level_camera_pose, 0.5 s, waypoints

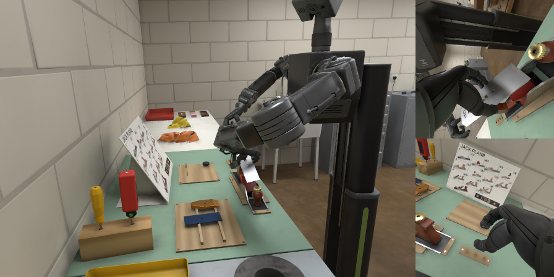R 109 328 1293, 2 93 -37, -100 0 -6, 32, tips 12 17 104, 20 62 105, 5 62 106, -8 34 56, -18 34 49. L 136 367 981, -7 74 67, -97 11 -22, 46, tips 13 -8 105, 20 -67 106, 6 -67 105, -9 -35 47, -18 -35 43. Base. Camera 1357, -1 27 96, 100 3 0
R527582573502593463400500494032t500500500i500500500m500500500r500500500l500500500 L534592495493574567403511478046t500500500i500500500m500500500r500500500l500500500 B500500500

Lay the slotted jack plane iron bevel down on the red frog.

R527582573502593463400500494033t499500500l500500499 L537598500499570571401511488031t501481497i499510499m500510498
